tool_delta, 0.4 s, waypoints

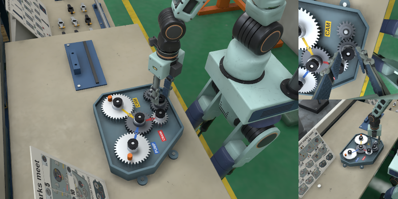R 90 726 652, 0 100 1, 71 0 70, 40. Base. Camera 828, 5 75 65, 100 -7 0

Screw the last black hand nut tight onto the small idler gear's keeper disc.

R500500500500500500478
